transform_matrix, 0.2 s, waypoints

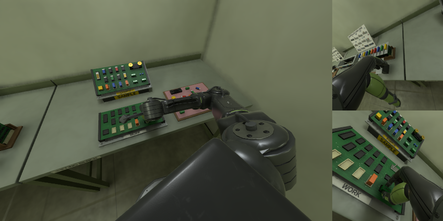R 416 -163 36, 3 0 -100, 97 -24 3, 3, tips 16 34 124, 16 59 125, 7 46 62, -10 43 56, -22 42 51. L 437 380 263, 0 -1 -100, -98 -20 1, 96, tips 15 12 123, 21 -106 124, 4 -106 125, -13 -107 122, -28 -104 102. Base. Head -36 51. Camera 81 -44 524, 51 -38 -77, -59 -80 0
right matrix: 0.240 0.970 0.027 0.416 0.971 -0.240 0.000 -0.163 0.006 0.026 -1.000 0.036; gripper: 0.003; thumb: 0.016 0.034 0.124; index: 0.016 0.059 0.125; middle: 0.007 0.046 0.062; ring: -0.010 0.043 0.056; little: -0.022 0.042 0.051
left matrix: 0.199 -0.980 -0.005 0.437 -0.980 -0.199 -0.005 0.380 0.004 0.006 -1.000 0.263; gripper: 0.096; thumb: 0.015 0.012 0.123; index: 0.021 -0.106 0.124; middle: 0.004 -0.106 0.125; ring: -0.013 -0.107 0.122; little: -0.028 -0.104 0.102
base: 0.000 0.000 0.000
head: -0.637 0.884

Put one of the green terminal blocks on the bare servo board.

right matrix: 0.239 0.971 0.019 0.416 0.971 -0.239 -0.002 -0.163 0.003 0.019 -1.000 0.035; gripper: 0.000; thumb: 0.017 0.042 0.122; index: 0.016 0.051 0.123; ring: -0.011 0.042 0.056; little: -0.021 0.041 0.052
left matrix: 0.199 -0.980 -0.005 0.437 -0.980 -0.199 -0.004 0.380 0.003 0.006 -1.000 0.263
